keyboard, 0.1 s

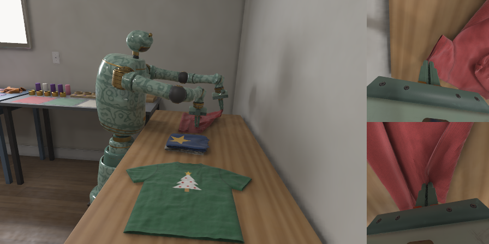R 110 470 1433, -1 100 0, 100 1 -8, 3. L 302 405 1674, 21 98 -3, -98 21 6, 2. Base. Camera 501, 1 30 95, 100 -5 0

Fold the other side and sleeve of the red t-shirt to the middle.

R> d6 r6 s3 x3 L> x2
